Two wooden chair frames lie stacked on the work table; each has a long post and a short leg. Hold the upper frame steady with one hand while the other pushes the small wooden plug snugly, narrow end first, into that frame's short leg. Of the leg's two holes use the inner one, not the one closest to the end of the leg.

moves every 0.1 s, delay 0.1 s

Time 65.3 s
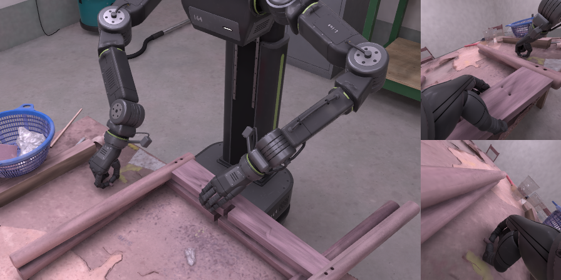C539 R433706466500600500432500427000t515531589i516546591m505538553r492535548l482535543e433633552 L505692445477591535583500556066t514497605i518418606m503420605r490423602l476422591e592626482

R500483502500501499500e494499503
R503478506499504494500r499501499
R508477510498509486500i503487491
R513478515498515478500
R519480516498519472500 Lt495482498i501509501r500503500l501501500
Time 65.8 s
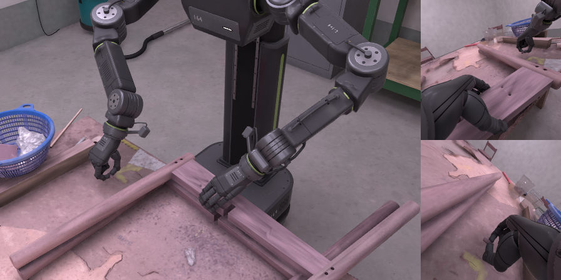C539 R437698469516599497425510435000t515531589i516546591m505538553r491536547l482535543e426631555 L505692445477591535583500556066t514497605i518418606m503420605r490423602l476422591e592626482

R523482516499522468500
R526485515499523467500
R527486513500525467500e489506512
R527488512501525467500e491508511
R527488510503526467500
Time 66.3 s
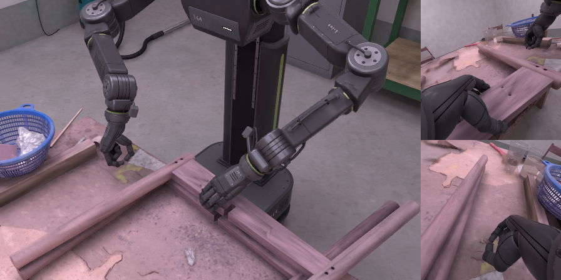C539 R448692473552584485419543459000t515531589i516546591m505538553r491536547l482535543e420633561 L505693445477591535583500556065t513498604i518419606m503421605r489424602l477422591e592626482

R527488509504526467500
R526489508505526468500
R525489506506525468500
R525490505507525469500
R524490504508525469500
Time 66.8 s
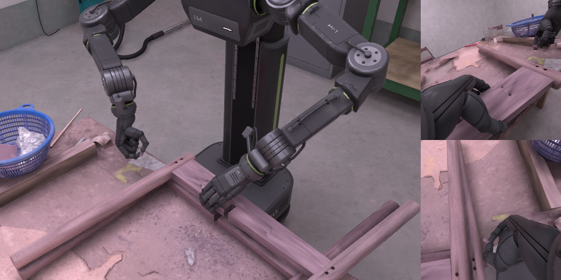C539 R459686475576555465439579491000t515531589i516546591m505538553r491536547l482535543e419638565 L505693445477591535583500556065t513498604i518419606m503421605r489424602l477422591e592626482

R523491503509526469500
R522492502510525469500
R520492501512525470500 Lt494480499i500507501r501501500
R519492500513524470500
R518493500514524470500t501513494i503486490
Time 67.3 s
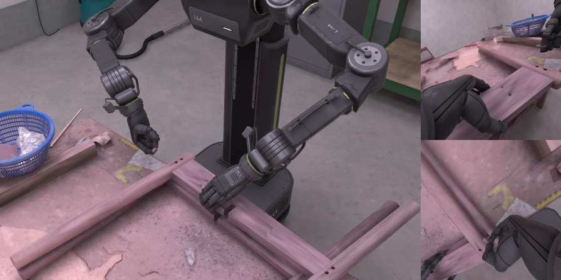C539 R469682475576526440486596523000t515531589i516546591m505538553r491536547l482535543e420645568 L505693446477591535583500556065t513498604i518419606m503421605r490423602l477422591e592626482

R517494499514523470500
R515494499515523470500
R514494498516522470500
R513495498517522469500 Li501507501r500503500l500499500
R512496498517521469500
